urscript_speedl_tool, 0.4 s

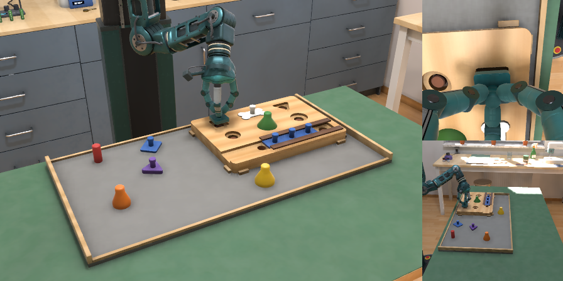R 12 616 1232, 0 100 0, 10 0 99, 12, tips 0 -14 151, 12 7 151, -12 7 151. Base. Camera 699, -1 50 86, 100 2 0

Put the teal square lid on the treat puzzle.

speedl(in_tool([0.002, 0.001, 0.020, 0.00, 0.00, 0.02]), a=5)
rq_move(255)
set_thumb([0.000, 0.000, 0.000])
set_index([0.000, 0.000, 0.000])
set_middle([0.000, 0.000, 0.000])
set_base([0.000, 0.000, 0.000])
